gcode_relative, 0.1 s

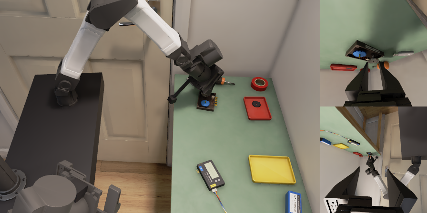R 222 -113 993, 44 73 -52, -86 52 0, 75. L 539 357 816, 56 34 -75, -52 85 -1, 30. Camera 326 -362 1556, 4 66 -75, 100 -6 1

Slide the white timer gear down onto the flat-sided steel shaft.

T2 G91 G1 X-0.1 Y-0.1 Z-1.3 A0.0 B0.0 C0.0 S26.0
